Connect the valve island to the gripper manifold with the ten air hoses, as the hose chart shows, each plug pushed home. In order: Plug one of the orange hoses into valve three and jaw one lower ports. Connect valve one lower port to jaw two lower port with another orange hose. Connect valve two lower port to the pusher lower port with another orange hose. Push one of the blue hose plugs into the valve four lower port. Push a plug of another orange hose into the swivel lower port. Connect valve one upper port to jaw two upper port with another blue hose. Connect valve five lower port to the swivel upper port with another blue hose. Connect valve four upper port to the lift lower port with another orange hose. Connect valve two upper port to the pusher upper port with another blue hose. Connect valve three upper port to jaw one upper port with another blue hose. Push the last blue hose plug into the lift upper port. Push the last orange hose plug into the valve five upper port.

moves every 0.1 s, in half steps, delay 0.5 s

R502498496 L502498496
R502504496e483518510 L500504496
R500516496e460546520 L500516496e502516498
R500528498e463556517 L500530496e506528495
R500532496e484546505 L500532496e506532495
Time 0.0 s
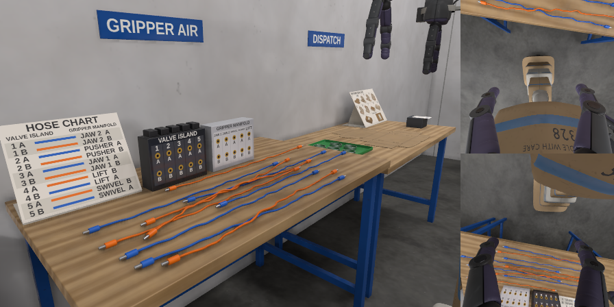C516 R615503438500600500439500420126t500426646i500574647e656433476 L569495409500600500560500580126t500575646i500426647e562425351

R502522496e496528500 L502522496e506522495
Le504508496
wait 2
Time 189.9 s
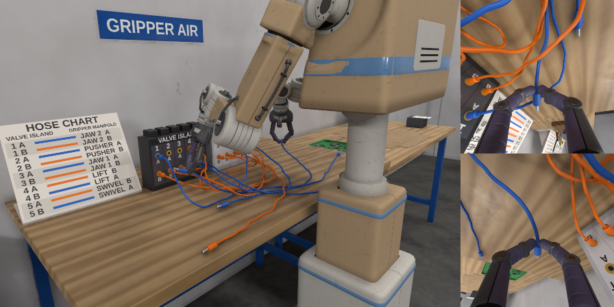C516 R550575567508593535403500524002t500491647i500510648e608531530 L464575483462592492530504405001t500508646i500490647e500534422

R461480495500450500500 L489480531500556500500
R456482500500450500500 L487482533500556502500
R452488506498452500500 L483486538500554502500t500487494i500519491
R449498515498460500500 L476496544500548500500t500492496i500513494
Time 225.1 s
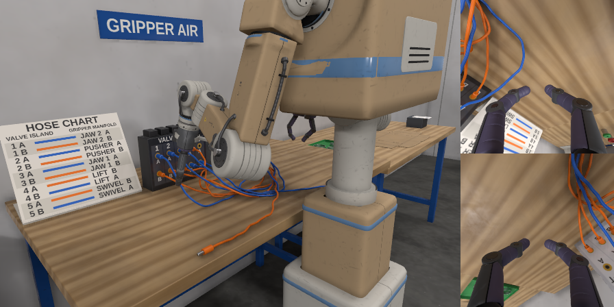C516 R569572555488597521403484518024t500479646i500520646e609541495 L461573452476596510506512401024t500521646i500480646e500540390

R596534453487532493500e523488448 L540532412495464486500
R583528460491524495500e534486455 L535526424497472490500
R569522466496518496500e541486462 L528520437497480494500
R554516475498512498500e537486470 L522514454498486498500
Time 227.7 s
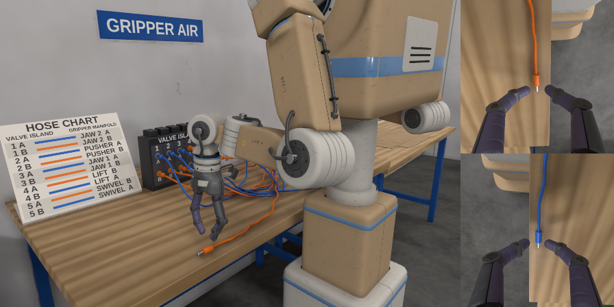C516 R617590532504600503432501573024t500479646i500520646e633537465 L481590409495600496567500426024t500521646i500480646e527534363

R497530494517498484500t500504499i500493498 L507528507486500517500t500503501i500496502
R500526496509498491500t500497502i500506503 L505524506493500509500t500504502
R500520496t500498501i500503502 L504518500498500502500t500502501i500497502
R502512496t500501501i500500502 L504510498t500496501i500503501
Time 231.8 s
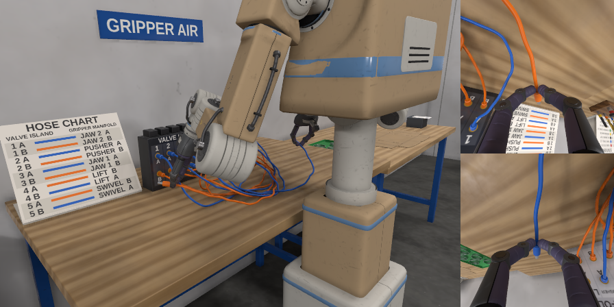C516 R567576556491590543402500480002t500490647i500508647e632540507 L457576455458590512472500404002t500509647i500490648e493537382

B500477500
B500487500
hold
hold
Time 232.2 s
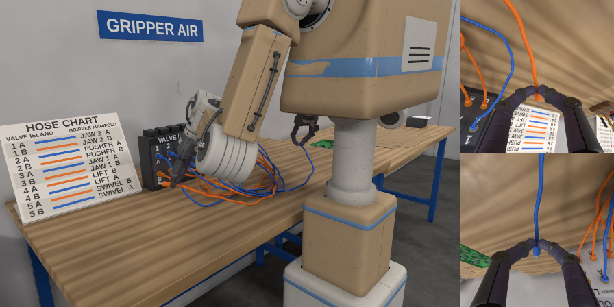C516 R567576557491590543402500480002t500490647i500508647e632540507 L457576455458590512472500404002t500509647i500490648e493537383

R495494492
hold
hold
hold
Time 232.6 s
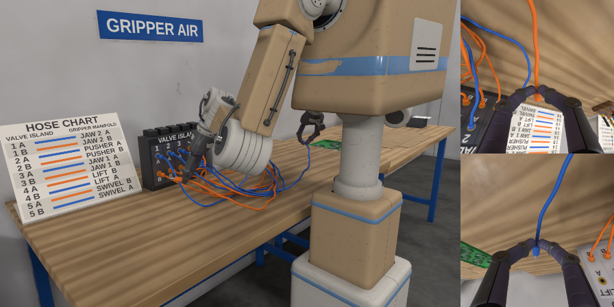C516 R575576563490590542402499480002t500489647i500508647e638540513 L464575462458590511472499404002t500509647i500490648e499537388

hold
hold
R488492501 L508494517
R474488504 L516490539500502500500
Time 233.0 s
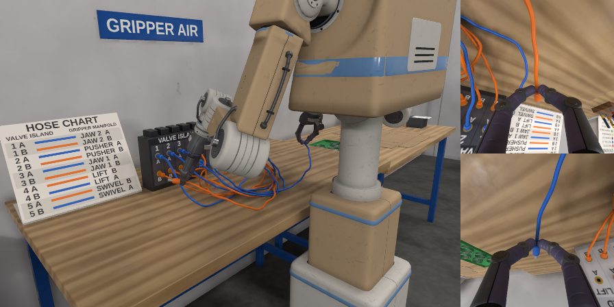C516 R573576562491590543402500480002t500489647i500508647e638540513 L463576460458590512472500404002t500509647i500490648e499537388

R461484508500494500500 L522484560500508498500
R453482510498486500500 L527482574502514496500
R443478513496478498500 L534478591503522494500
R435474514496470498500 L537476601503528494500
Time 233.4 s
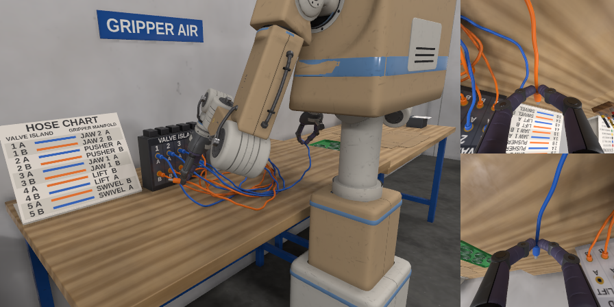C516 R573576562491590543402500480002t500489647i500508647e638540513 L463576461458590512472500404002t500509647i500490648e499537388

R429470515496464498500 L540474609503532492500
R427470517496462496500 L540474611505534491500
R429476519496462496500 L540474609505534491500
R428478521496464498500 L540474613505536491500
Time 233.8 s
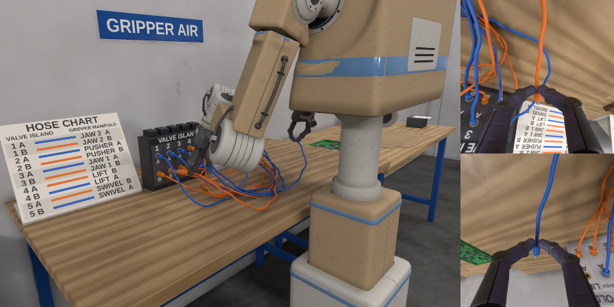C516 R564573564488590541404500473002t500490647i500508647e630540515 L468573475461591515466501406002t500509647i500490648e498537399

R434488524498470498500 L532480606503530494500
R442496525498478498500 L521488600504524496500
R456506526500486500500 L504500584504516498500
R468510523 L488512565504510498500
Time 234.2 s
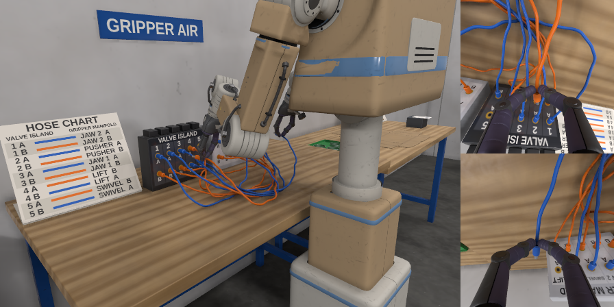C516 R548567568481592533414500449002t500490647i500508647e613538515 L477568499471592525445505417002t500509647i500490648e504537418

R482512518 L480516540
R489508511 L482514522
R495502507 L489508507
hold
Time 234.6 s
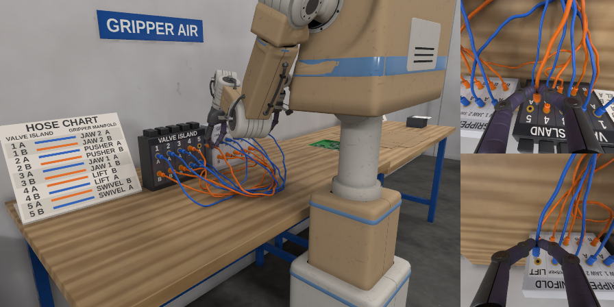C516 R534566574476594526426500433002t500490647i500508647e600532521 L482566522481593531429509430002t500509647i500490648e508531438

L498498496
hold
hold
hold
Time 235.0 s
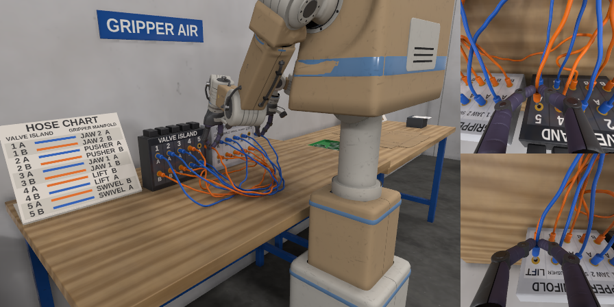C516 R530569578476593527427500432002t500490647i500508647e599529527 L479569531483593533427510432002t500509647i500490648e506525446

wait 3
R504496496 L501498494
hold
R502496496 L502496496
hold
hold
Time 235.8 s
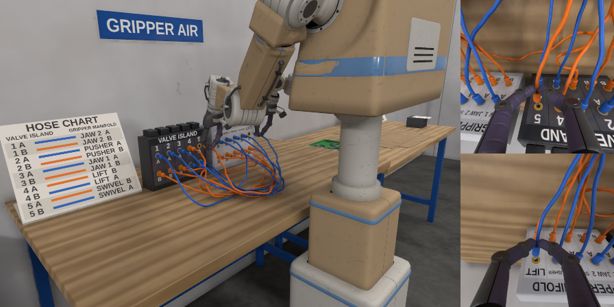C516 R530569578476593527427500432002t500490647i500508647e599528527 L479569531483593533427511432002t500509647i500490648e506524446

R490502505 L492498503
R479508512 L487498509
R481506514 L485498511
R489498513498500500500 L489498509
R495492511496498496500 L495496507
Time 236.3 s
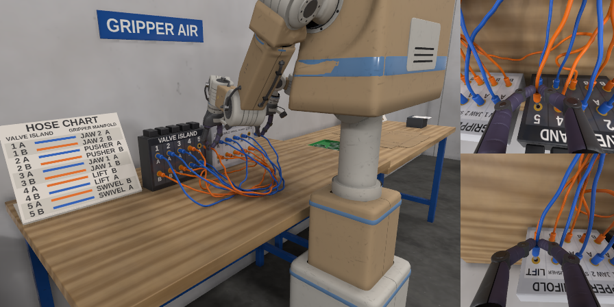C516 R530569578476593527427500432002t500490647i500508647e599529527 L479569531483593533427511432002t500509647i500490648e506525446

R497490506493496495500 L497494506498498500500
R496492502496496496500
hold
L498496498
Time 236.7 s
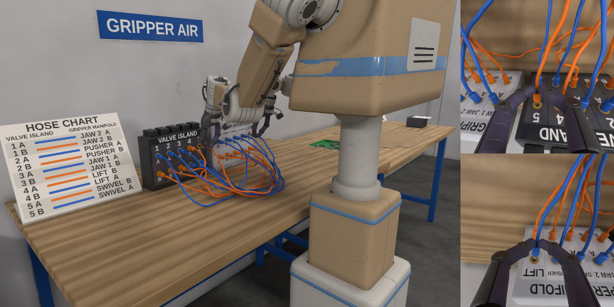C516 R527571580476593527427500432002t500490647i500508647e597526530 L476570533483593533427511432002t500509647i500490648e504523448

hold
hold
hold
R496494504498498498500 L498498502500498498500
